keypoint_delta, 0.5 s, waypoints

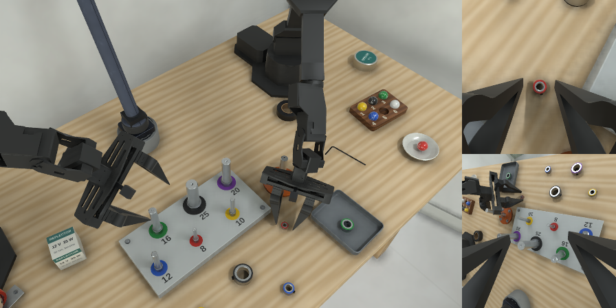R -133 592 370, 58 80 12, -46 44 -77, 66. L 120 790 435, -19 86 -47, -93 0 36, 36. Camera 807, 0 79 62, 100 0 0

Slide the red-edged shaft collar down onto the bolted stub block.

R500500500 L500502500517501494482501508
